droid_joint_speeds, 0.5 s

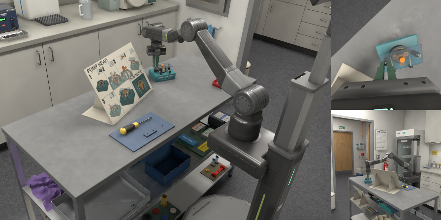R joints 2 68 32 0 80 -154, 787 -91 94, 0 -1 -100, -47 -88 1, 8. Torso joints 522. Base. Camera -496 1096 901, 59 -60 -54, -68 -73 6

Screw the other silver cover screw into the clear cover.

[0.00, 0.00, 0.00, 0.01, 0.00, 1.75, 1.00, 0.000, 0.000, 0.000, 0.000]
